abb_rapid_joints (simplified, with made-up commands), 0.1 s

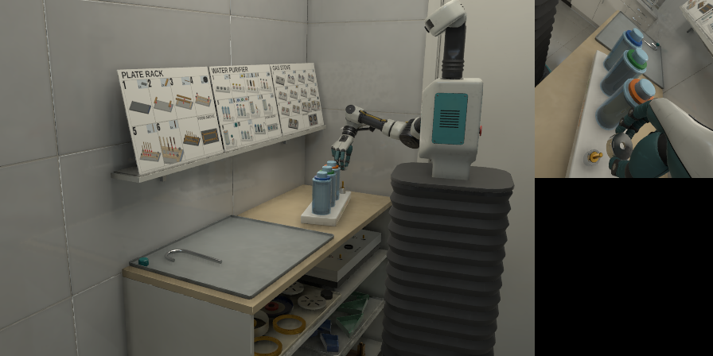R joints 28 53 72 85 -100 -79, 430 -496 164, 1 0 -100, 31 95 0, 31, tips 15 23 124, 24 68 126, 6 69 126, -10 43 56, -22 42 51. Torso joints 425. Base. Camera -52 1721 654, 35 -91 -24, -93 -36 0
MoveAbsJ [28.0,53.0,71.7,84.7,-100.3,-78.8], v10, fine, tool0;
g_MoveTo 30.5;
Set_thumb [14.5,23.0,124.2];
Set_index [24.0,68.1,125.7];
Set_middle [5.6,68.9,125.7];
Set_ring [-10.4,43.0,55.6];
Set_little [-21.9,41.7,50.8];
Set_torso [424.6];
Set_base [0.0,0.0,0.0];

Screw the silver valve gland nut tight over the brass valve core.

MoveAbsJ [28.0,50.0,67.5,80.5,-99.1,-83.2], v300, fine, tool0;
g_MoveTo 15.8;
Set_thumb [16.7,41.3,120.2];
Set_index [22.6,58.8,122.8];
Set_middle [6.2,60.0,122.4];
Set_ring [-10.6,43.3,55.4];
Set_little [-21.5,41.7,50.7];
